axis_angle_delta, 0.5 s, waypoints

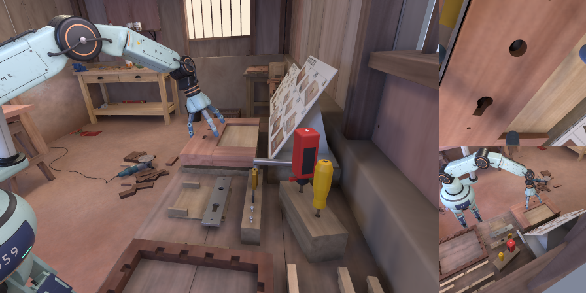R 469 529 84, 34 -1 -94, 94 -5 34, 142, tips 0 -81 146, 70 40 146, -70 41 146. Base. Camera 633 -343 417, -13 90 -42, 99 12 -6

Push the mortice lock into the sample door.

position: 0.8 0.0 0.0; rotation: 0.48 0.45 0.76 0.5; thumb: 0.0 0.2 0.1; index: 0.0 0.0 0.0; middle: 0.0 0.0 0.0
